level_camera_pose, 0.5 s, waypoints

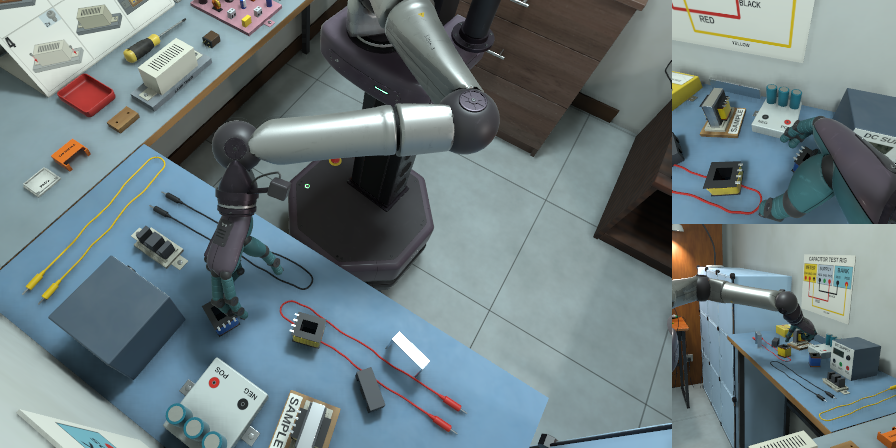R -88 733 280, 41 86 -31, -60 0 -80, 79, tips 15 -1 125, 24 94 126, 6 94 126, -10 40 66, -21 39 59. Camera 839, 5 87 49, 100 -6 0
R478683320541586469440500420079t500500500i500500500m500500500r500500500l500500500

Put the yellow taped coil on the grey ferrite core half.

R491687312547587487473500404079i500501500
